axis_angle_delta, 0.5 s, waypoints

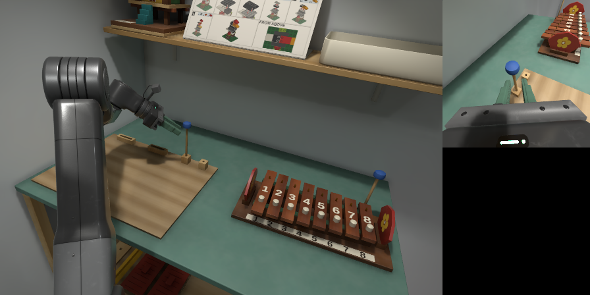R 657 195 155, 45 -68 -58, -83 -55 0, 23. Base. Camera -81 -255 606, 80 30 -51, 40 -91 9

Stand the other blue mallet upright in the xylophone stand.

position: 2.6 -2.9 -2.6
